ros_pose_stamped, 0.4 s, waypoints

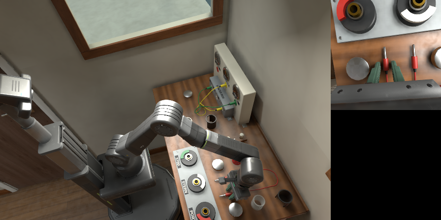R 494 -328 889, -29 2 -96, 8 100 0, 26. Camera 296 -598 1940, 3 62 -79, 96 -25 -16
pose: {position: {x: 0.4937, y: -0.3277, z: 0.8886}, orientation: {x: -0.041, y: -0.988, z: -0.005, w: 0.148}}
gripper: {position: 0.0265}

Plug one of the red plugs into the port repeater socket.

pose: {position: {x: 0.4929, y: -0.3277, z: 0.8853}, orientation: {x: -0.041, y: -0.988, z: -0.006, w: 0.148}}
gripper: {position: 0.0005}
